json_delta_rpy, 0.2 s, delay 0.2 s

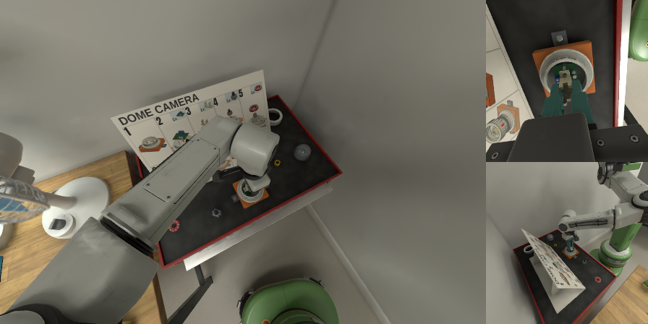R 656 127 80, 0 0 -100, -96 -27 0, 16. Base. Head -11 64. Camera 503 183 570, 43 -8 -90, -19 -98 0

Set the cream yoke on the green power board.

{"arm": {"position": {"x": 0.2, "y": -0.7, "z": -3.6}, "grip": 0.11}}
